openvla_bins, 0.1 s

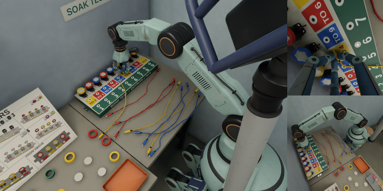R -117 -145 1085, 2 64 77, -16 76 -63, 6, tips 0 -9 145, 12 7 146, -9 4 145. Base. Camera 781, -3 -65 -76

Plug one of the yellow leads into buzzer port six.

134 127 129 128 128 128 13 128 128 128 129 128 128 127 128 128 128 128 128
